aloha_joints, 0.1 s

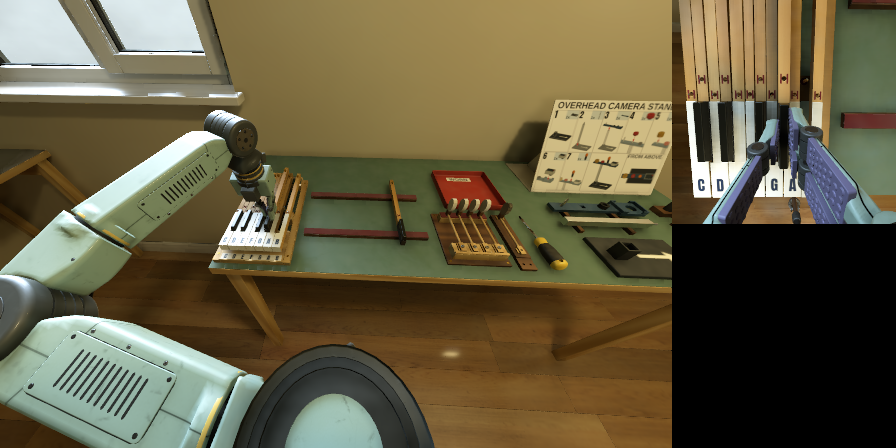R joints -79 98 77 109 83 89 -28, 696 177 90, 20 -2 -98, -7 -100 1, 9. Torso joints 569. Camera 236 -2 519, 69 -1 -73, -2 -100 0
[-1.376, 1.712, 1.347, 1.903, 1.449, 1.548, -0.489, 0.08, 0.569]

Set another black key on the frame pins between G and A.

[-1.380, 1.705, 1.355, 1.909, 1.459, 1.539, -0.489, 0.00, 0.569]
